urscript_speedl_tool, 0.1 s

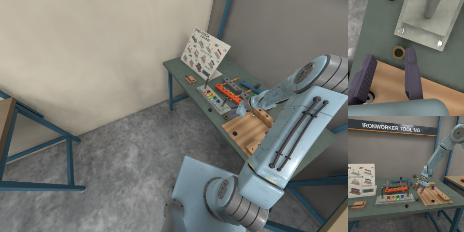R 386 613 459, -51 80 32, 53 0 85, 41. Camera 700, 0 84 54, 100 0 0

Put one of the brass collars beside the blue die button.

speedl(in_tool([-0.047, -0.009, 0.072, 0.00, 0.00, 0.00]), a=5)
rq_move(108)
